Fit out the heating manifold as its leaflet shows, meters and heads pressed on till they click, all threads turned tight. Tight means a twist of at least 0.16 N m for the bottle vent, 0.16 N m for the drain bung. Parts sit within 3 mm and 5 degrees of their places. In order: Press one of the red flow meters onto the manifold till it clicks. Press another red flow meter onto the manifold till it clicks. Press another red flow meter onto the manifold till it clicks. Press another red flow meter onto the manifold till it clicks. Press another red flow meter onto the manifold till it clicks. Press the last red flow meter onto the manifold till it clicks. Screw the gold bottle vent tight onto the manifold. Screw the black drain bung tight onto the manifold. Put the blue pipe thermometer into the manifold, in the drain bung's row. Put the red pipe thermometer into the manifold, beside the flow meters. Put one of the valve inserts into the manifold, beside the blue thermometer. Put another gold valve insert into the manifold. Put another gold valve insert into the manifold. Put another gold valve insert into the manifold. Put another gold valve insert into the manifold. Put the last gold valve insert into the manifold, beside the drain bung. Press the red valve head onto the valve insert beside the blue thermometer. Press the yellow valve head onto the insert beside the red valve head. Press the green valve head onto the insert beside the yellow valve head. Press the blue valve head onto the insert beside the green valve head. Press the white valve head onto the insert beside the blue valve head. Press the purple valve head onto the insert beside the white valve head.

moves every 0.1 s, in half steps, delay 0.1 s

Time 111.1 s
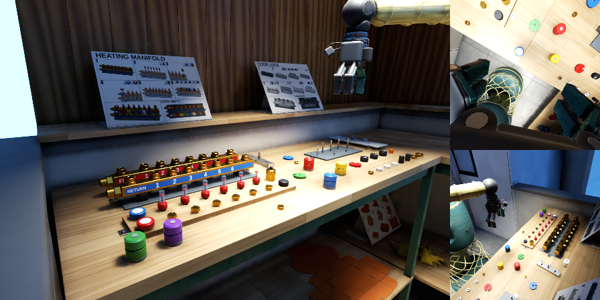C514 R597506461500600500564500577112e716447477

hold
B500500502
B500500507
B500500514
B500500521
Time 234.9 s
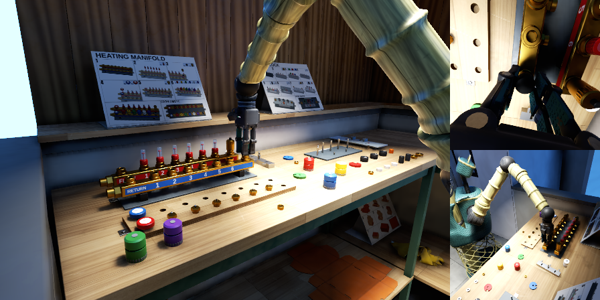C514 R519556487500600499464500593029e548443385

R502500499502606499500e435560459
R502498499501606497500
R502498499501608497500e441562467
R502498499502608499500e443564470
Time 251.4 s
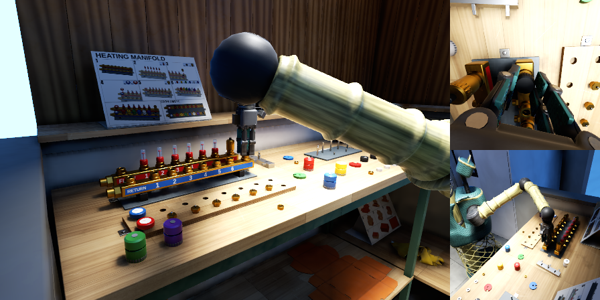C514 R519557487500600500519500402029e509494367

R500498500500604500500e485542502
R500498500500596500500
R500500500502582499500e489534502
R502500499502568499500
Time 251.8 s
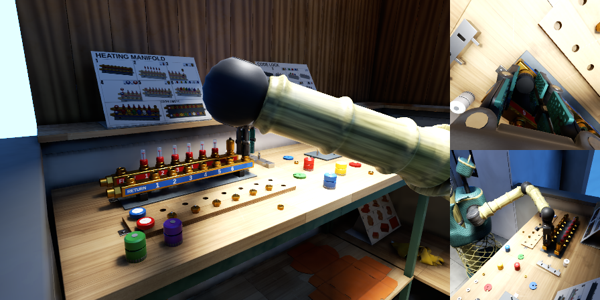C514 R519557487500600500448500415030e506503368

R500500500500554500500e494522501
R500500500500544500500
R500500500500536500500
R502500499500522500500
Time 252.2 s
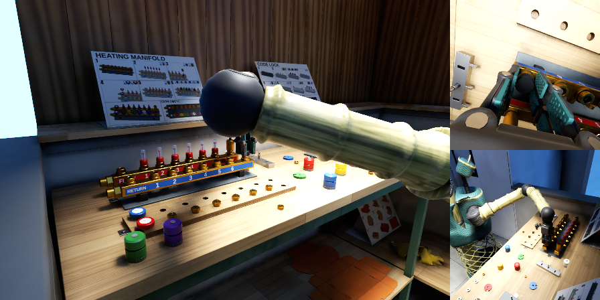C514 R519557487500600500418500443029e505507368

R502500499500512500500
hold
hold
R500500500500524500500e496514500
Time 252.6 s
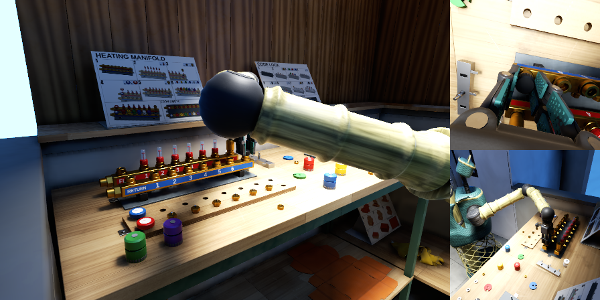C514 R519557487500600500413500451029e505508368

R500500500500546500500
R500500500502550499500e495520503
R500500500502542499500
R500500500500526500500
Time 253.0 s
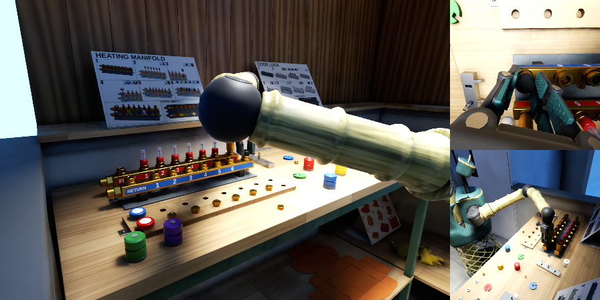C514 R519557487500600500404500472029e504510368

R500500500500510500500
hold
hold
R502500499500504500520
hold
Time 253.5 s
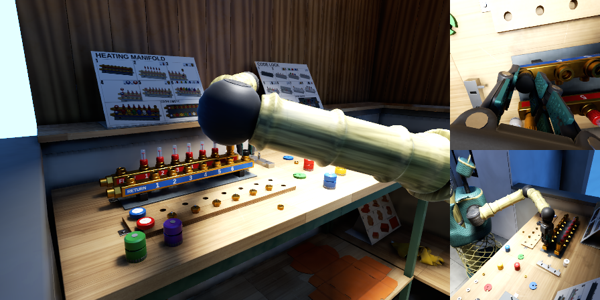C514 R519557487500600500402500482029e504511368

hold
R499498498
hold
hold
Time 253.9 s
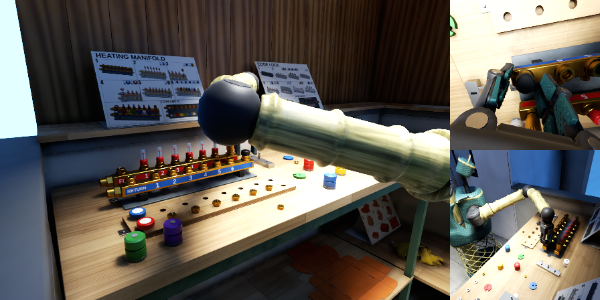C514 R519557487500600500401500484049e504511368

R500500500500480500500e500500500
R500500500500444500500
R502500499500420500500e507474496
R502496499500410500500e507474496
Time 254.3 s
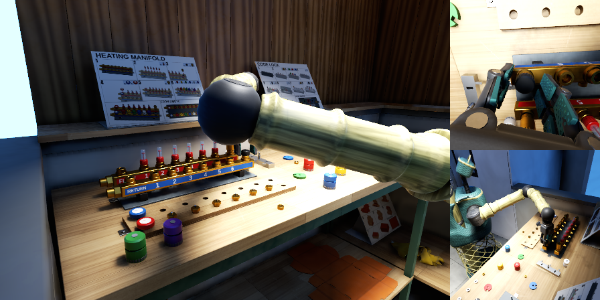C514 R519557487500600500406500465049e504510368

R499498498500410500500
R500500500500410500500e510468497
R502498499500410500500e510472497
R500498500500410500500e511468498
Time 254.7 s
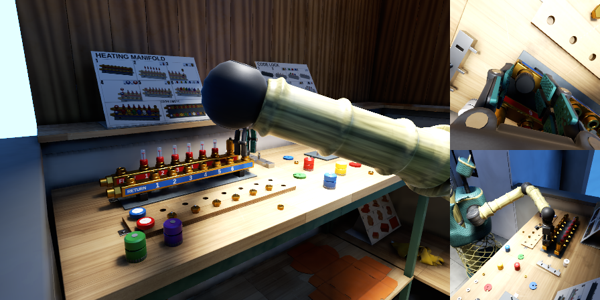C514 R519557487500600500449500414049e506503367

R499498498500410500500e512466497
R502498499500410500500
R501484497500428500500e513464499
R498458497500456500500e512468497
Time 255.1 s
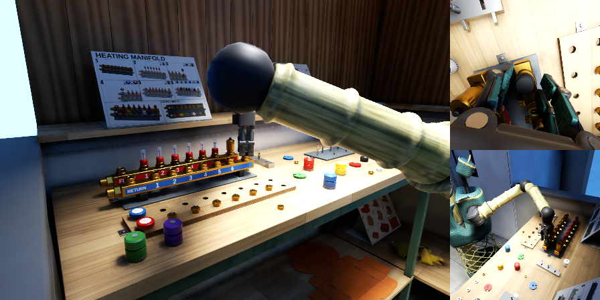C514 R519557487500600500514500401049e509495367

R491438489500472500500e515466489
R484426481500470500500e520458479
R475430468500464500500e520460467
R462442455500464500500e518470455
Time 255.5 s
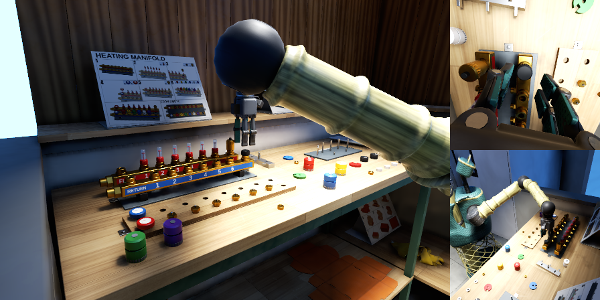C514 R517545485500600500542500409049e512487365

R453464444500464500500e515480447
R448482438500464500500e512490442
R446496434500464500500e510498441
R446504434500464500500e511500443
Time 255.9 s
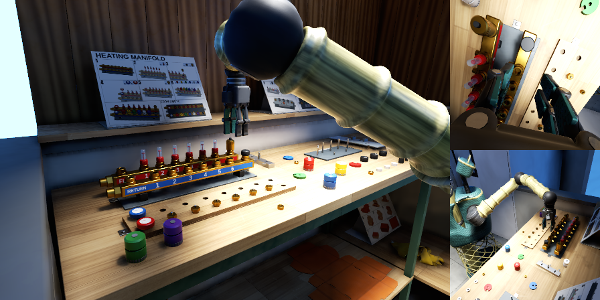C514 R508537473500600501565500424049e516483353

R459508450497472499500e515488459
R481504476498486501500e523464484
Re532444502
Re536438509
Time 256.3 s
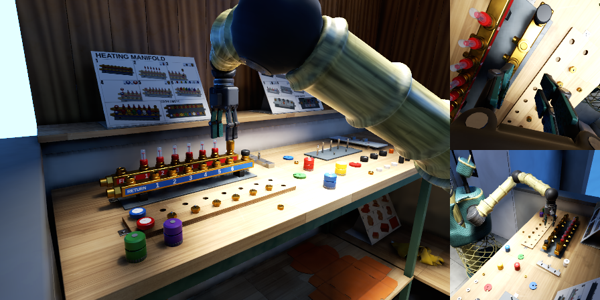C514 R500538463500600500579500439049e519480345

R502498499500500500500e537440511
R499498498e538442513
R500498500e539444515
Re539446519
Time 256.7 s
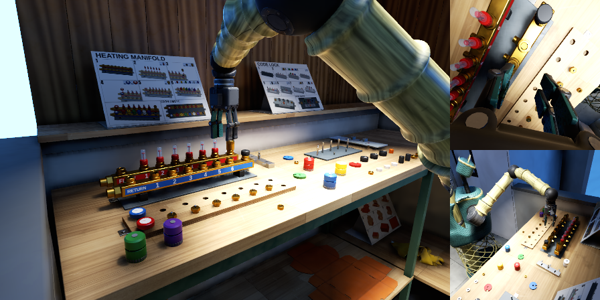C514 R500538463500600500579500439049e527467347

Re539448519
Re540448521
Re542450524
Re543452526
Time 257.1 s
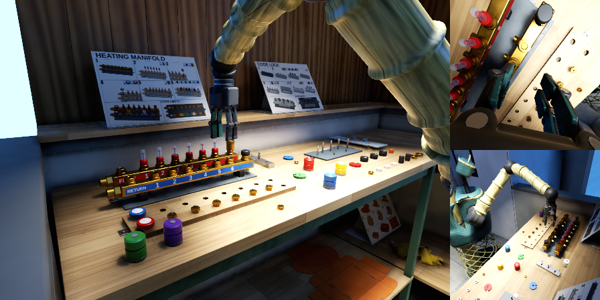C514 R500538463500600500579500439049e536455351

Re542454529
Re543456530
Re543460530
Re542460533
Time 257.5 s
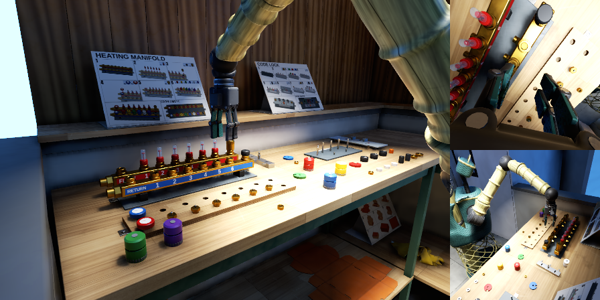C514 R500538463500600500579500439049e545445357

R499500498500500500503e543462535
R483506480500490500500e542466529
R462514455500474500504e527480507
R449518437500464500500e509494488
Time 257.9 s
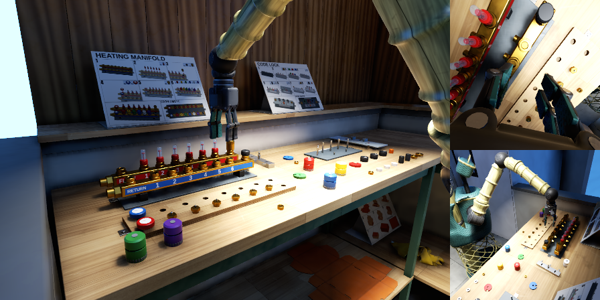C514 R498538462500600500581500441052e554438364

R446522432500462500500
R449526437500464500500
R449528440498464501503
R448528438498462501500
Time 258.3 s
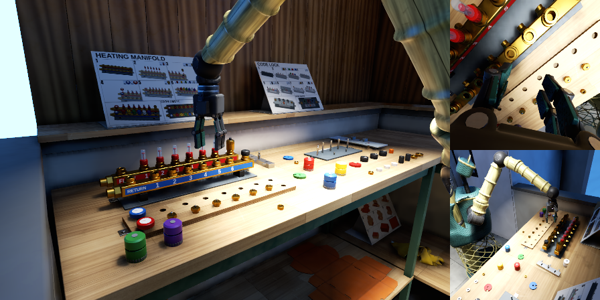C514 R487543448501600501594500465055e554437361

R449528437498462501500
R450528439498464501500
R450530439500464500500
R449530440501464502500
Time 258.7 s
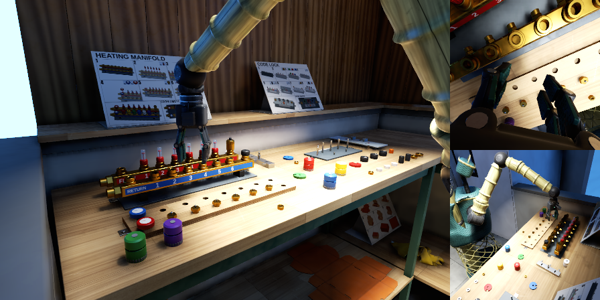C514 R476550435501600500600499493058e553439359

R448530438499462503500e485512490
R450530439498464501500e483514494
R450532439498464501500e482516497
R449530440498464501500e483516498
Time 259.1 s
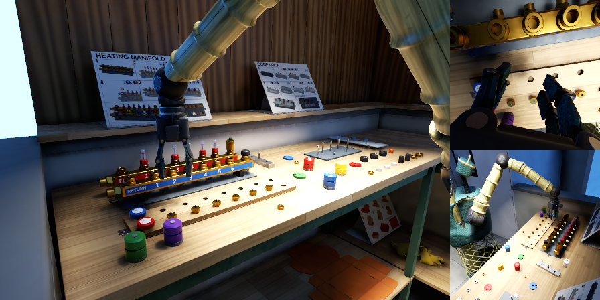C514 R465556421500600500598500520058e549442357

R451530440500464500500
R450528439500462500500
R450528439498464501500
R456528449498474501500
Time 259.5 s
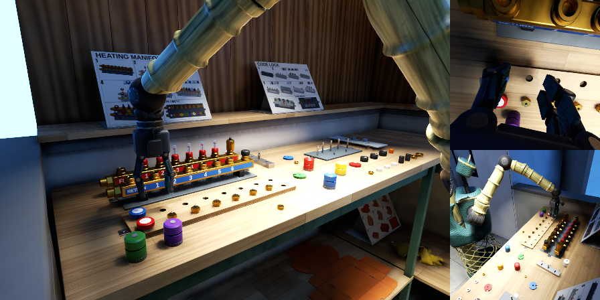C514 R455563408501600500588499547058e545446356

R468526461499486503500
R482516478
R495506491500498500500
hold
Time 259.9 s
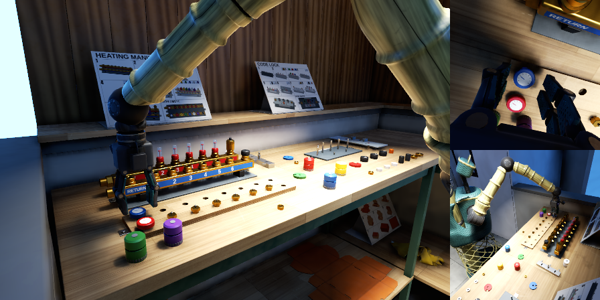C514 R447568399500600500582500558058e541449355

hold
R500506500
R498514501
R498518501
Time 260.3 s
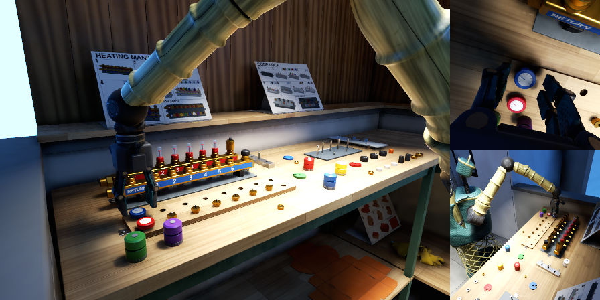C514 R447569399500600500581500558058e540450355

R498516501500500500495
R502512499
R502508499
R500504500
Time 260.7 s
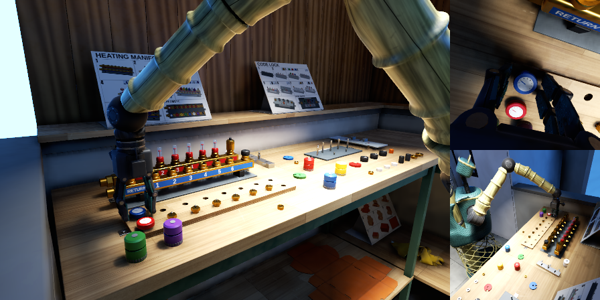C514 R447572399500600500581500558053e539451356

hold
R500500500500500500460
R500500500500500500460
R500500500500500500460
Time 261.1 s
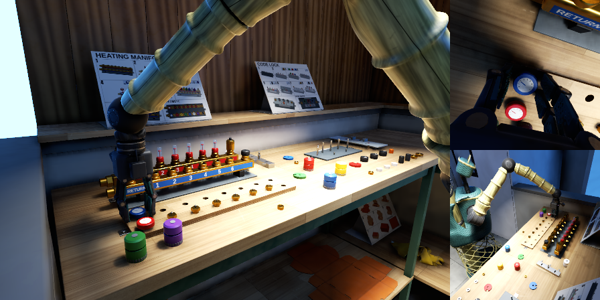C514 R447573399500600500581500558037e539452356

hold
R502496499
R502480499
R498460504
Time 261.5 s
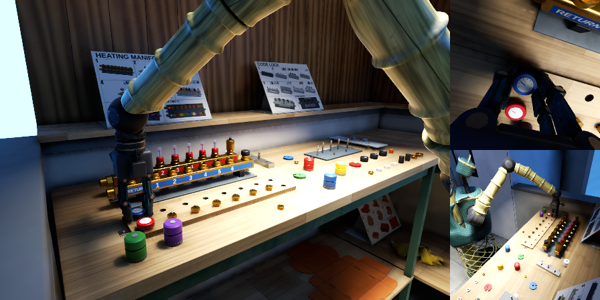C514 R447572399500600500581500558037e539451356

R488442523
R477436548
R469438566
R463442572
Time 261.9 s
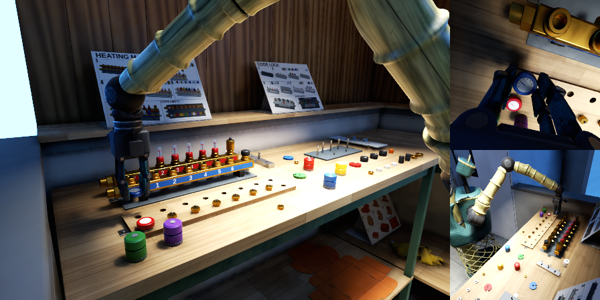C514 R444560406500600500581500558037e541449359

R463450575e482514548
R465462571e481518546
R472486556e481520539
R483506538e483518526
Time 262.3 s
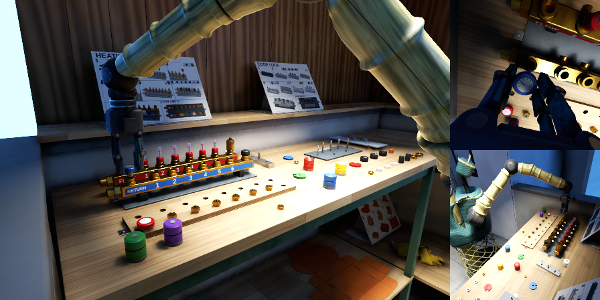C514 R436550422501600500581500558037e537452370

R491510517501500502500
R498502504
hold
hold
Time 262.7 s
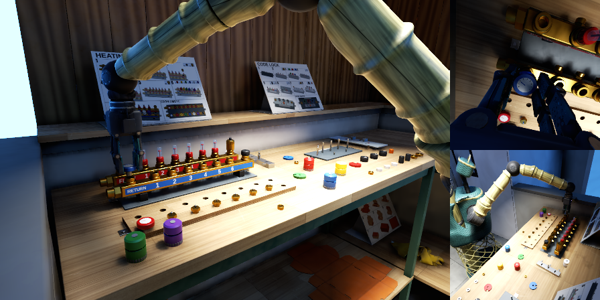C514 R434552425500600500581500558037e534454374

R501504502
R499506503
R501508502
R500512500
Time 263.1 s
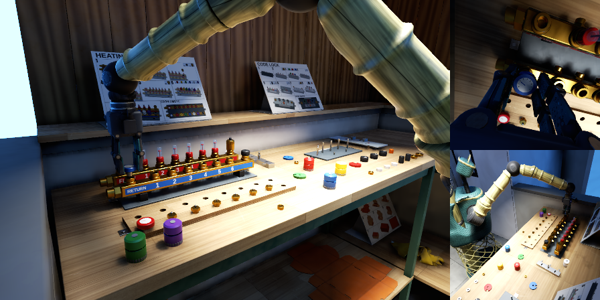C514 R434553426500600500581500558037e534455374

R501516497
R502518499
R500516500
R500514500
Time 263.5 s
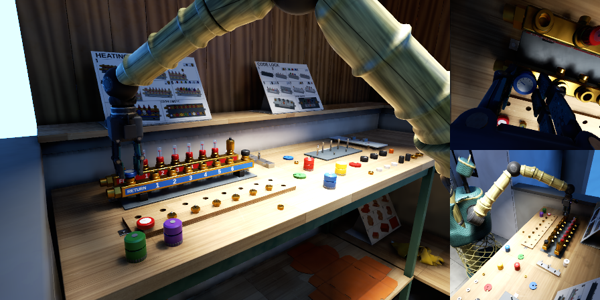C514 R434556426500600500581500558037e534455374

R502506499
R502500499
R502496499
hold
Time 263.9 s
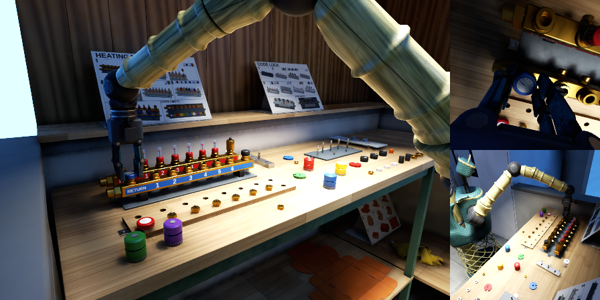C514 R434558426500600500581500558037e533456374

hold
R502498499500500500521
hold
hold
hold
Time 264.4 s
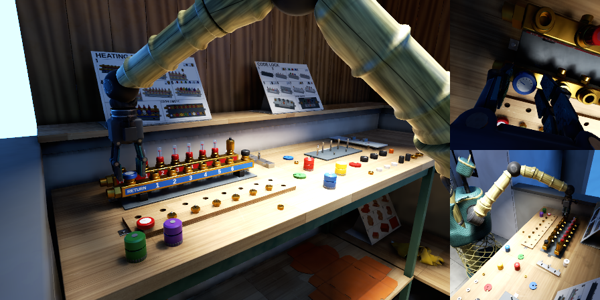C514 R434557426500600500581500558058e533456374

R501498497
R506480490
R514464476
R526470450
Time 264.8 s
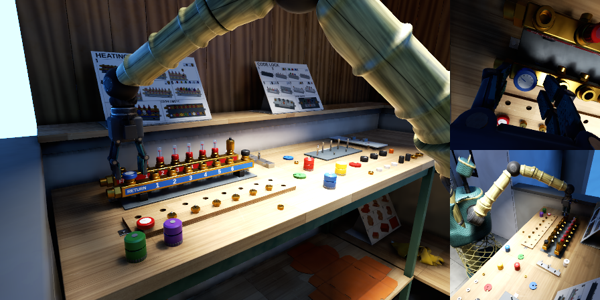C514 R435555424500600500581500558058e534455373

R538490427
R546512416
R547524417
R544532421
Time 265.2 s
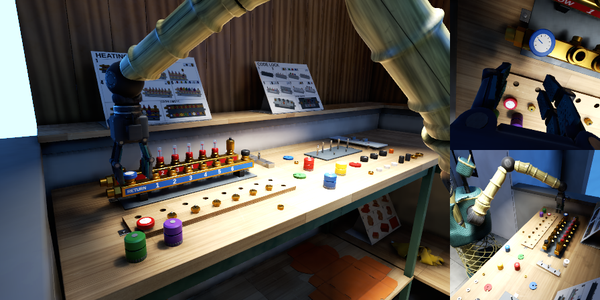C514 R443554409499600500581500558058e541448363

R543538422e522490439
R540542426e519494449
R537542432e520486483
R527534452e514486501
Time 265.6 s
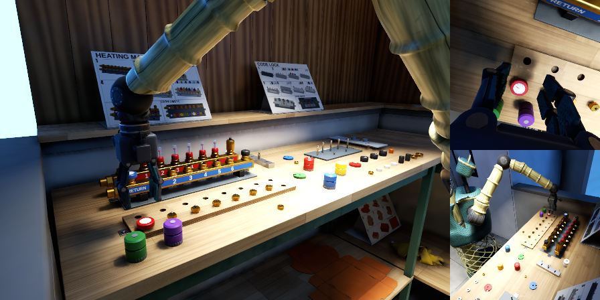C514 R452563393500600500581500558058e547445351

R520528470e505496497
R509518483e501502497
hold
hold
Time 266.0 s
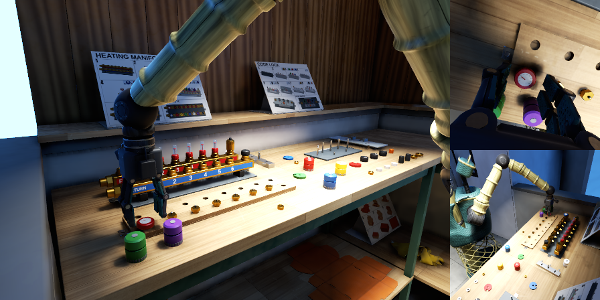C514 R456568387500600500581500558058e549444350

hold
R498506501
R498516501
R499520503
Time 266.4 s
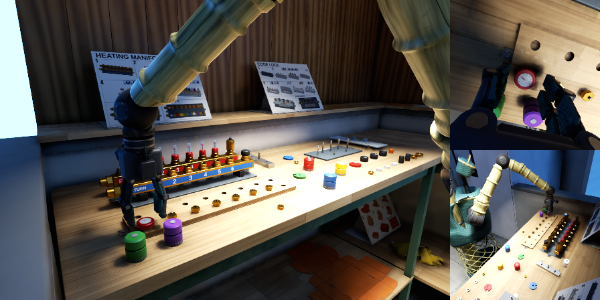C514 R456569387500600500581500558058e548444350

R500516500500500500495
R500512500
R500508500
hold
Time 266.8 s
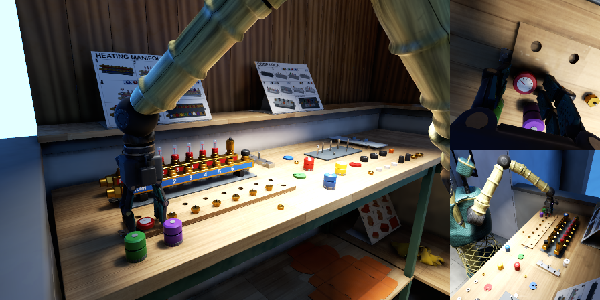C514 R456573387500600500581500558058e547445351

hold
hold
R500498500500500500460
R500500500500500500460
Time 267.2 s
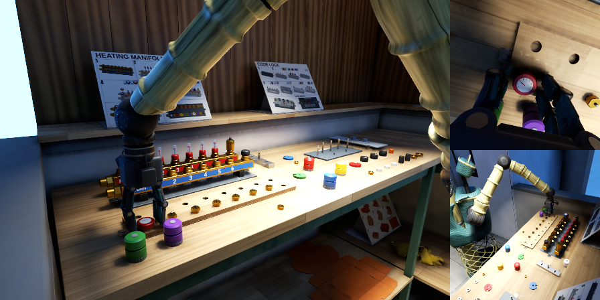C514 R456573387500600500581500558050e546445351

R500500500500500500460
R502496499
R502480499
R498460501
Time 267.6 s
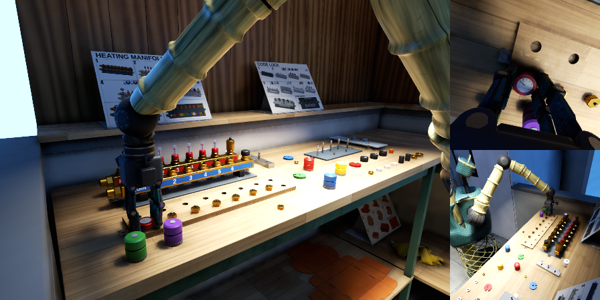C514 R456572387500600500581500558037e546445351

R490440515
R480430530
R469434550
R462444566
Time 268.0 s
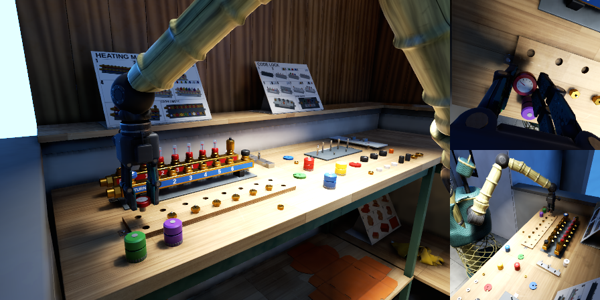C514 R453559392500600500581500558037e550442353

R455456575
R451464579
R451472582
R451478582
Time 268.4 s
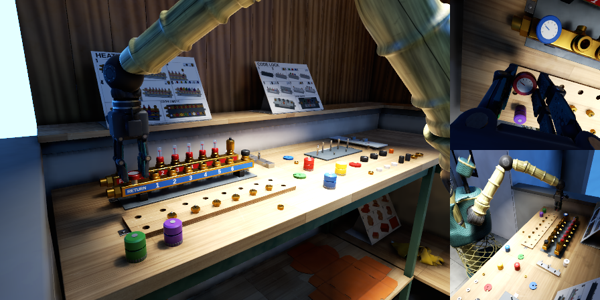C514 R443550408500600500581500558037e545444364

R451484582
R449488583
R450494585
R451500582
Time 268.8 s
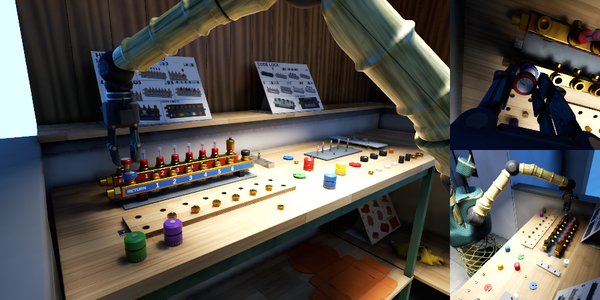C514 R431546426501600500581500558037e537452377

R453508578
R458516571
R469526550
R482528529
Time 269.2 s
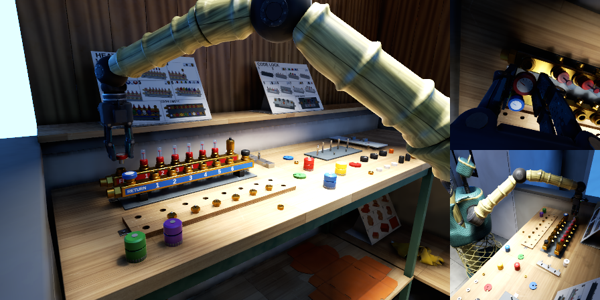C514 R422549443501600499581500558037e528464391

R492516509
hold
hold
R502498499
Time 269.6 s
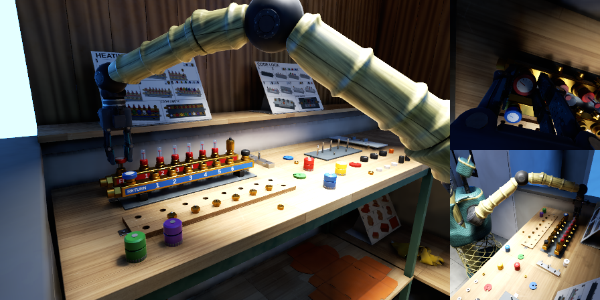C514 R420552445500600500581500558037e526469394

hold
R500502500
R500502500
R500506500
R500512500e494506494
